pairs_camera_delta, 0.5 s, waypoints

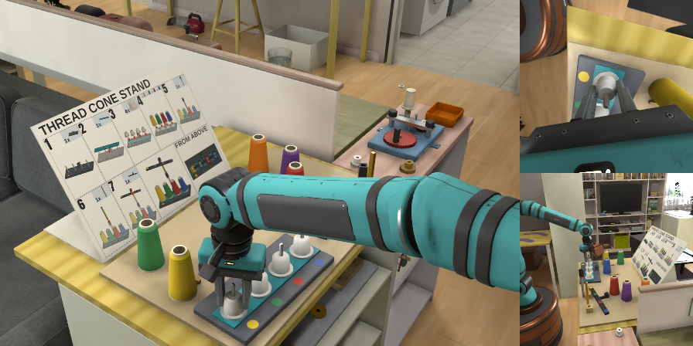R -48 230 1060, 0 85 53, -98 -10 15, 35. Camera 820, 0 -85 -53

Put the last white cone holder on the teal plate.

rotation rx=+0.8 ry=-0.2 rz=+0.0 grip=+21
